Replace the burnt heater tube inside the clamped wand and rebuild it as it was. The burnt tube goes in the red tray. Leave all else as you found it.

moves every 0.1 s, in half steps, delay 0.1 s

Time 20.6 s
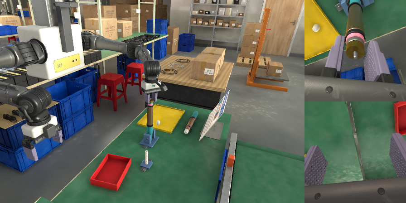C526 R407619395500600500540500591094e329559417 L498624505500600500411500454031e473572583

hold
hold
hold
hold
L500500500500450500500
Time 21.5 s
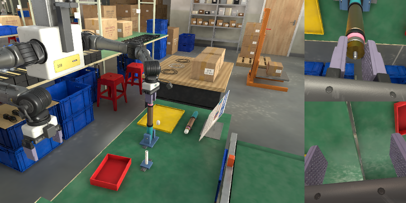C526 R407619396500600500540500591094e329559417 L498624505500600500458500409024e473572583

L500500500500376500500
L500500500500378500500
L500500500500378500500e500502500
L500500500500376500500
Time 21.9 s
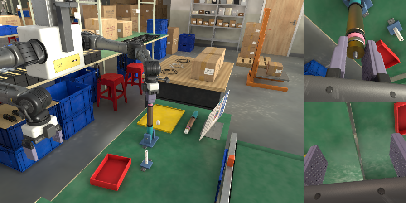C526 R407619396500600500540500591094e329559417 L498624505500600500544500410024e473573583

L500500500500376500500e500498500
L500500500500376500500
L501500498500376500500
L501500498500376500500e499502502
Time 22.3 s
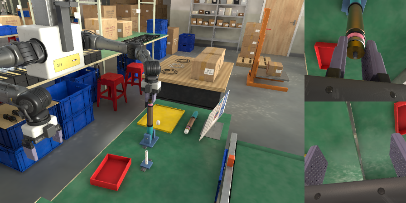C526 R407619396500600500540500591094e329558417 L497624505500600500599500488024e473573583

L501500498500378500500
L501500498500378500500e500498500
L501500498500378500500
L501500498500376500500
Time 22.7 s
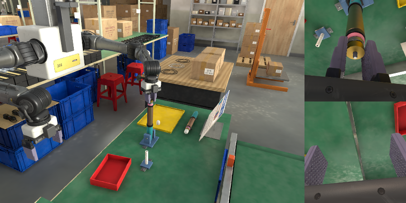C526 R407619396500600500540500591094e329559417 L497624505500600500579500561024e473573583

L501500498500376500500e500498500
L501500498500376500500
L501500498500376500500
L501500498500378500500
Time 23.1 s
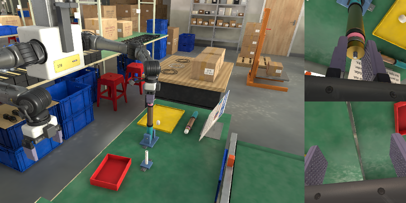C526 R407619396500600500540500591094e329559417 L497624505500600500503500600024e473573583

L501500498500376500500e499502502
L500500500500378500500
L500500500500376500500
L500500500500376500500e500502500
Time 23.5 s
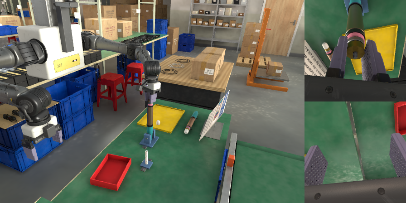C526 R407619395500600500540500591094e329559417 L497624505500600500425500566024e473574583

L500500500500384500510
L500500500500426500508
hold
hold
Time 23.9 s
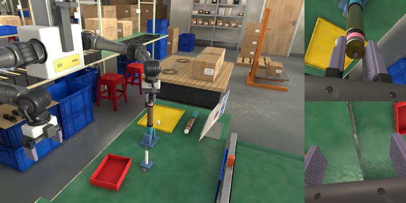C526 R407619395500600500540500591094e329559417 L497624505500600500400500505031e473575583

L500498500500508500500
L500498500500550500500
L500500500500594500500e501492503
L500502500500618500500
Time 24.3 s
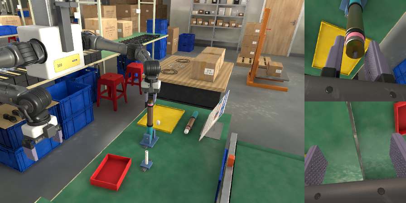C526 R407619395500600500540500591094e329559417 L497624505500600500404500528032e473575583

L500500500500622500500
L500500500500622500500
L500500500500624500500e500496500
L500500500500624500500
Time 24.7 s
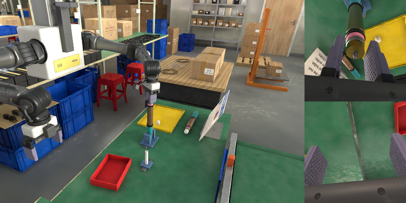C526 R407619395500600500540500591094e329559417 L497624505500600500460500592032e473575583

L500500500500624500500
L500500500500622500500e500494500
L500500500500622500500
L501498498500624500500
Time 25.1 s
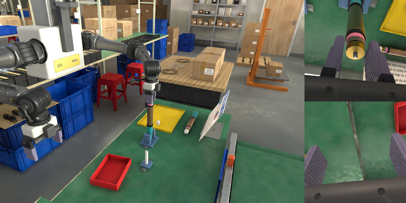C526 R407619396500600500540500591094e329559417 L497624505500600500546500589032e473574583

L500500500500624500500
L500500500500622500500e500494500
L502500501498622499500
L500500500498624499500
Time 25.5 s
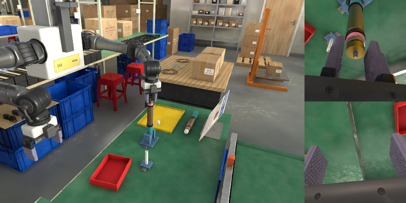C526 R407619396500600500540500591094e329559417 L497624505500600500598500521032e473573583

L500500500501622498500e499498502
L500500500501622498500
L500500500500624500500
L500500500500624500500e501494498
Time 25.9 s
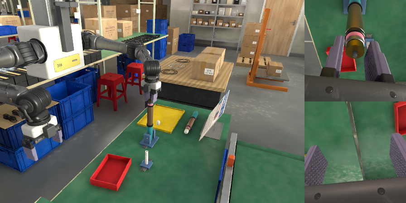C526 R407619395500600500540500591094e329559417 L498624505500600500570500429032e473573583

L500500500500622500500
L500498500500622500500
L500500500500622500500
L500500500500624500500e500494500
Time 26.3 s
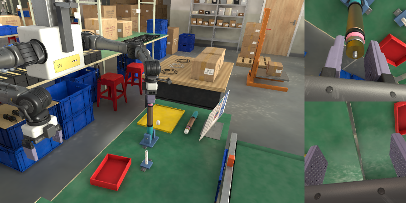C526 R407619396500600500540500591094e329559417 L497624505500600500500500400032e473573583

L500502500500624500500
L500500500498622499500
L500500500500614500482
L500500500500574500500
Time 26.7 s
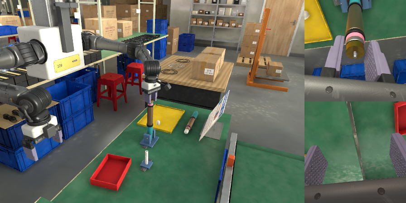C526 R407619395500600500540500591094e329559417 L498624505500600500423500436032e473572583

L498500499500530500500
L500500500
hold
hold
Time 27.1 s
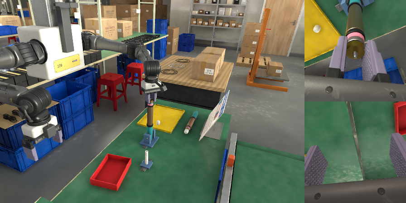C526 R407619395500600500540500591094e329559417 L497624505500600500411500455024e473573583

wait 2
L500500500500450500500e500492500
L500500500500402500500
L500500500500378500500
L500500500500378500500
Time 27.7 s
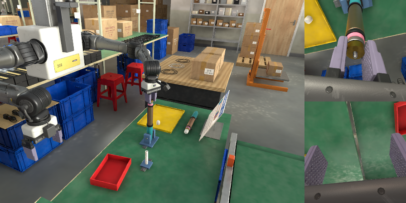C526 R407619396500600500540500591094e329559417 L498624505500600500431500428024e473572583

L500500500500376500500e500496500
L500500500500378500500
L500500500500378500500
L500500500500376500500
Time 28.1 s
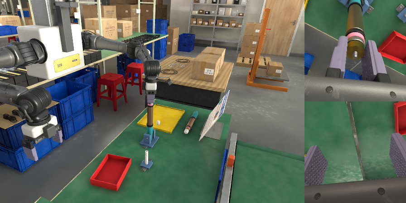C526 R407619396500600500540500591094e329559417 L498624505500600500512500401024e473572583

L500500500500376500500e500500500
L500500500500376500500
L500500500500376500500
L501500498500378500500e499498502
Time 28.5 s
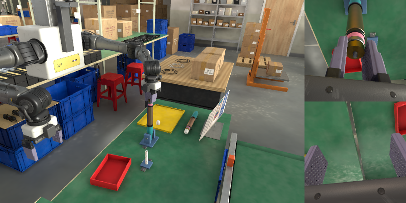C526 R407619396500600500540500591094e329559417 L497624505500600500585500447024e473573583

L501500498500378500500
L501500498500376500500
L501500498500376500500
L501500498500378500500e499498502
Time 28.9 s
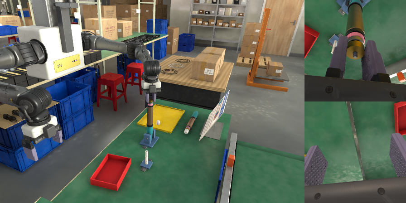C526 R407619396500600500540500591094e329559417 L497624505500600500595500532024e473573583

L501500498498378499500
L501500498498376499500
L501500498500376500500e499500502
L501500498500376500500
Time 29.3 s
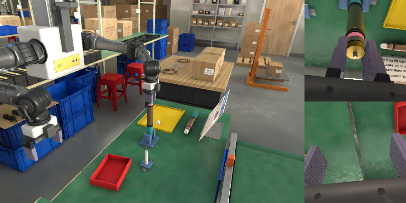C526 R407619396500600500540500591094e329559417 L497624505500600500535500594024e473574583

L501500498500376500500
L501500498500376500500
L501500498498378499500e501500503
L500500500498378499500
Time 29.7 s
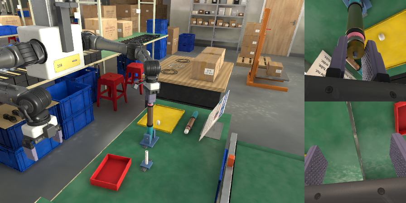C526 R407619396500600500540500591094e329559417 L497624505500600500449500586024e473574583

L500500500500378500500
L500500500500384500510e500502500
L500500500500426500507
L500500500500472500500
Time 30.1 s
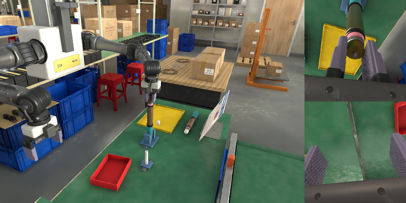C526 R407619396500600500540500591094e329559417 L497624505500600500402500517024e473575583

hold
L500500500500508500500
L500500500500548500500
L500500500500594500500
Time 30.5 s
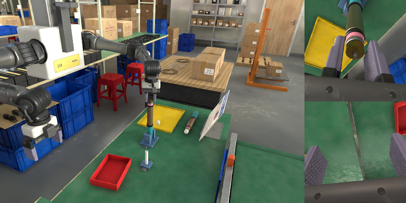C526 R407619396500600500540500591094e329559417 L497624505500600500400500507031e473574583

L500500500500618500500e500496500
L500500500500622500500
L500500500500624500500
L500500500500624500500e501494503
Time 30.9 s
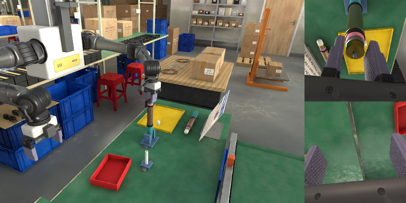C526 R407619396500600500540500591094e329559417 L497623505500600500432500573031e473574583

L500500500500624500500
L502500501500622500500
L500500500500624500500
L500500500500622500500e500496500
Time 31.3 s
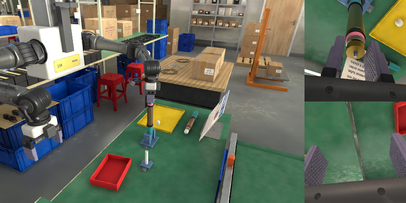C526 R407619396500600500540500591094e329559417 L497624505500600500514500599031e473574583

L500500500500622500500
L500498500500622500500
L500500500500624500500e501494498
L500500500500624500500
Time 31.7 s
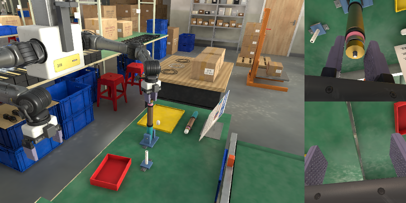C526 R407619395500600500540500591094e329559417 L498624505500600500586500552031e473574583

L500500500500624500500
L500500500500624500500
L500500500500622500500e500492500
L500500500500622500500
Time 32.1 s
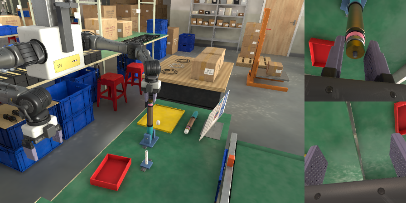C526 R407619396500600500540500591094e329559417 L497624505500600500594500466031e473573583

L501498498498622499500
L500502500500624500500
L500500500500624500500e499498502
L500500500500624500500
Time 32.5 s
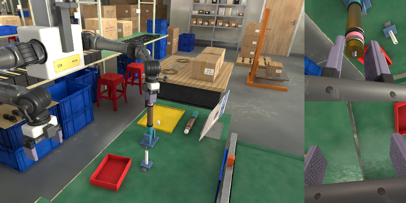C526 R407619396500600500540500591094e329559417 L498624505500600500533500406031e473573583

L500498500498624499500
L500502500498622499500e502496501
L500500500501622498500
L500498500501616498482
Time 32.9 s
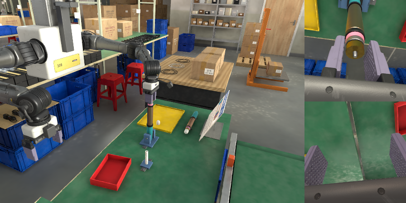C526 R407619395500600500540500591094e329559417 L497624505500600500448499415031e473572583

L500500500500574500500
L500502500500528500500
hold
L500500500500500500500
